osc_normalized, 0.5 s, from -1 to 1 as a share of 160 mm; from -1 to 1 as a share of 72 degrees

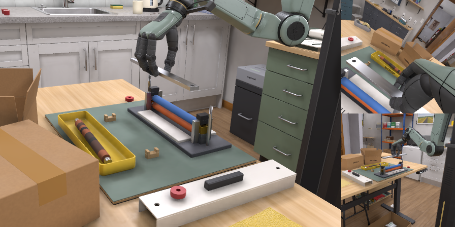R 551 91 168, -3 9 -100, 89 45 2, 22, tips 20 34 149, 27 76 150, 5 75 150, -16 73 146. Base. Camera 714 1079 421, -19 -91 -36, -98 18 5

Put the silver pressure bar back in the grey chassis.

[-0.227, 0.283, -0.074, -0.003, -0.002, -0.008, 0.87, -0.009, -0.006, 0.000, 0.000, 0.000, 0.000, 0.000, 0.000, 0.000, 0.000, 0.000, 0.000, 0.000, 0.000, 0.000]
